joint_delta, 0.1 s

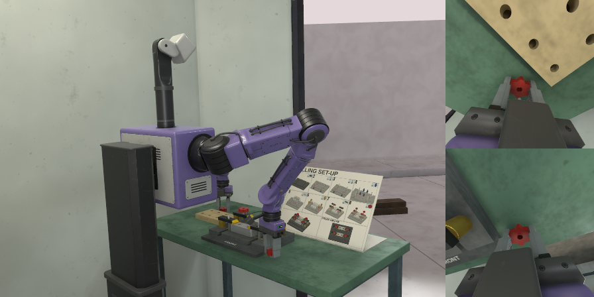R joints 117 42 22 131 -96 -47 108, 328 -225 29, 0 1 -100, -20 -98 -1, 38. L joints 73 36 85 49 -67 -82 -108, 621 349 18, 0 0 -100, -56 83 0, 38. Torso joints 826. Base. Camera -784 -1189 613, 67 73 -13, 73 -68 -4

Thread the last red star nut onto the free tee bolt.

R533495496513535497342462 L501501500503500498503490 B500500500
